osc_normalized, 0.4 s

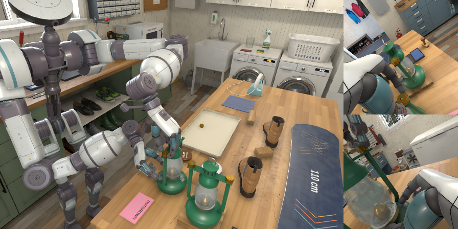R 697 99 54, 81 32 -49, 36 -93 0, 32, tips 28 22 153, 26 94 155, 9 54 91. L 753 56 229, 0 1 -100, -98 -22 0, 12, tips 15 -36 154, 29 -81 155, 9 -55 87. Base. Camera 1193 -442 772, -56 66 -50, 75 66 4

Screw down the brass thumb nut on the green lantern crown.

[0.000, 0.000, 0.000, 0.000, 0.000, 0.000, 0.45, 0.000, 0.000, 0.000, 0.000, 0.000, 0.000, 0.000, 0.000, 0.000, 0.000, 0.000, 0.000, 0.000, 0.000, 0.000, 1.00, 0.009, -0.091, -0.018, 0.003, 0.095, -0.018, 0.000, 0.000, 0.000, 0.000, 0.000, 0.000]
